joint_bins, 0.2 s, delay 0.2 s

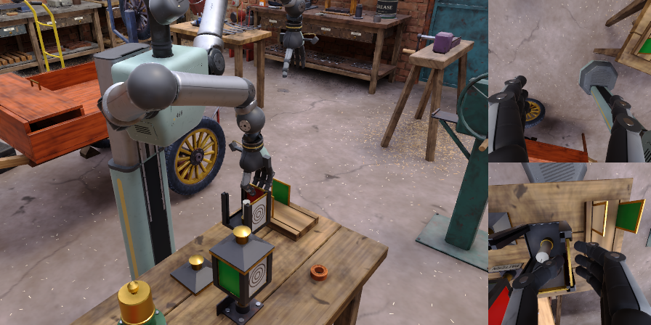R joints 124 35 -117 125 -63 17 104, 436 -122 201, 3 11 -99, 26 96 11, 16, tips 0 -18 145, 23 16 147, 0 16 146, -23 16 147. L joints 16 142 -5 120 -73 50 -152, 331 452 396, 0 0 -100, 0 -100 0, 126, tips 0 76 145, 23 -74 147, 0 -74 147, -23 -74 147. Torso joints 724. Base. Camera 848 -1053 870, -38 78 -50, 90 43 -1

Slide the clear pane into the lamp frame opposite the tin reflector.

132 129 131 129 125 133 129 37 128 128 128 128 128 128 128 128 128 128 128 128 128 128 128 128 128 128 128 255 128 128 128 128 128 128 128 128 128 128 128 128 128 128 128 128
